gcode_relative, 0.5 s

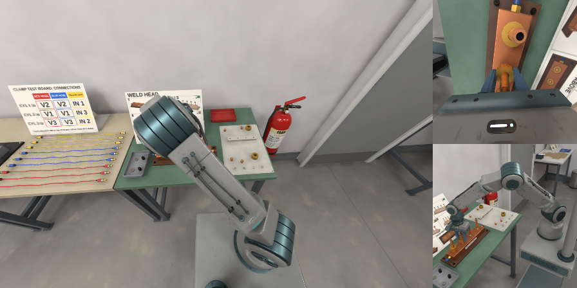R 495 341 79, 1 0 -100, 96 29 1, 35. Base. Head -2 50. Camera 0 147 678, 65 -3 -76, -4 -100 0

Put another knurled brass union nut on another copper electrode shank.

G91 G1 X0.3 Y0.2 Z-1.0 A0.2 B0.2 C27.4 S45.9
M100 (base) 0.1 0.0 0.0
